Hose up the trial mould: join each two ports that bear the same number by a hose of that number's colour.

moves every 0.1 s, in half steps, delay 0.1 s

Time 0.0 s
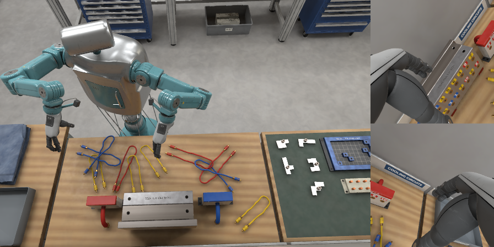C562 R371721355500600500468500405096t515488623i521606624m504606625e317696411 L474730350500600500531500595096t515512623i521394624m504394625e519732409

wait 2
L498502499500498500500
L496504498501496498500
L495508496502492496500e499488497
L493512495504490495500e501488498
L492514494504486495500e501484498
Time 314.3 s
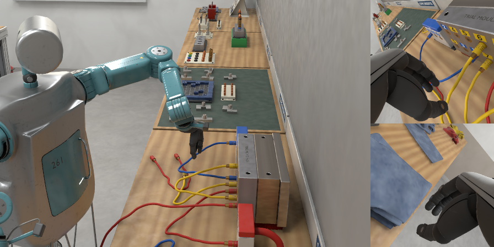C523 R409685438500600500501500400027t515526624i521568625m504568625e341609456 L507689638504600498466499406028t515475624i521432625m504431625e471623684

L452490607503528503500
L453490605503526505500
L455490603503524505500e350570571
L461492599501524503500
L469494580501520503500
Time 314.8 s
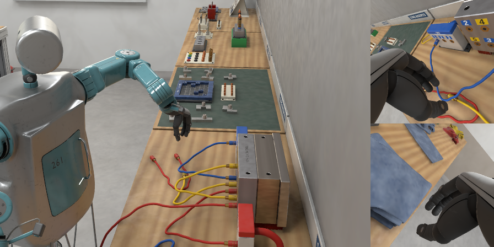C523 R409685438500600500501500400027t515526624i521568625m504568625e341609456 L495686666501600499444500417028t515475624i521432625m504431625e434639706

L480494559504514501500
L491498531
hold
hold
hold
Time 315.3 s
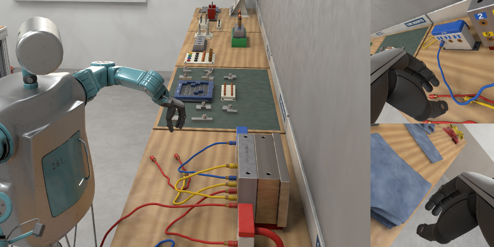C523 R409685438500600500501500400027t515526624i521568625m504568625e341609456 L492685676501600500437501422028t515475624i521432625m504431625e422643707

B499500501
B495504511
B486510527
B476516544
B470519555
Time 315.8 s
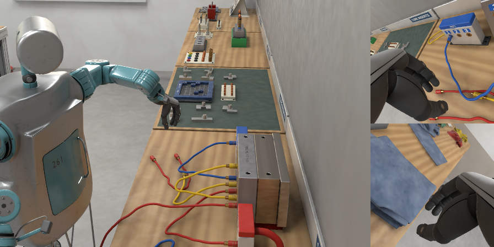C523 R416685445500600501509501400027t515526624i521568625m504568625e346609458 L481685689500600501443501418028t515475624i521432625m504431625e409643715

B469520558
B471518553
B478514541
B488507523
hold
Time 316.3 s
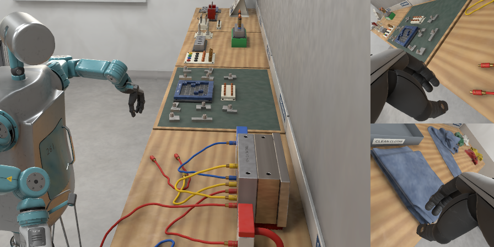C523 R427685465500600500526500403027t515526624i521568625m504568625e357609465 L449685716501600500458500409028t515475624i521432625m504431625e375643729

hold
hold
hold
hold
hold
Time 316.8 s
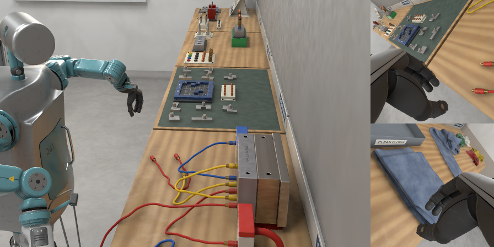C523 R427685464500600500525500403027t515526624i521568625m504568625e357609465 L450685715501600500458501409028t515475624i521432625m504431625e376643729

hold
L500500500
hold
hold
L519504481500514500500t500498500i500502500m500502500
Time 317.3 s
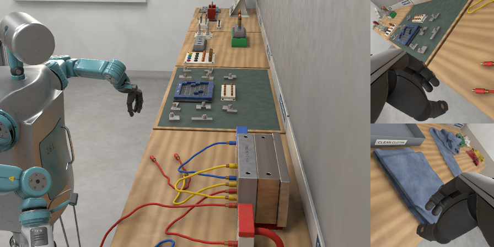C523 R428685464500600500525500403027t515526624i521568625m504568625e357609465 L450685715501600500458501409028t515475624i521432625m504431625e376643729

L540508460500530500500t500494499i500503499
L554512439500544500500t500498500i500502500
L561514425500552500500t500494499i500504499m500502499
L560516414500558500500t500502501i500500501m500501500
L559516411498560499500t500497500i500502500m500502500
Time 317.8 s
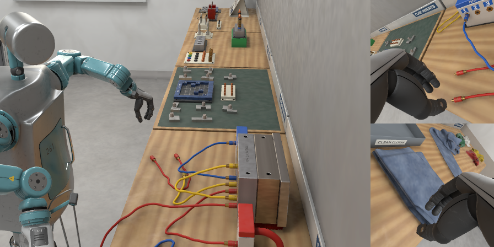C523 R428685464500600500525500403027t515526624i521568625m504568625e357609465 L463688699500600501426501433020t515470624i521436625m504434625e389637730

L560516414498560499500t500503501i500498501m500500501
L562516415498558499500m500499500
L564516415498558499500
L566516416498558499500
L565514420500558500500e579472476
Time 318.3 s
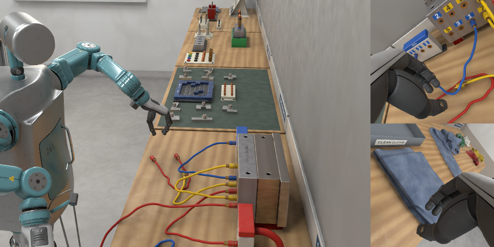C523 R428685464500600500525500403027t515526624i521568625m504568625e357609465 L479693676500600500402500480024t515472625i521434626m504433625e409630727

L562512421500556500500e578472472
L556512427498550499500e568478469
L549512438498544499500e556484469
L541508450499536497500e546486472
L533506462499528497500
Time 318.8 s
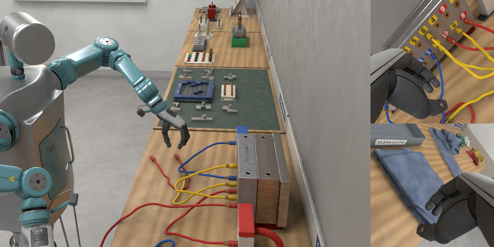C523 R428685464500600500525500403027t515526624i521568625m504568625e357609465 L493696658500600501403500523024t515473625i521434626m504433625e426625719

L517504478498516499500
hold
hold
hold
hold
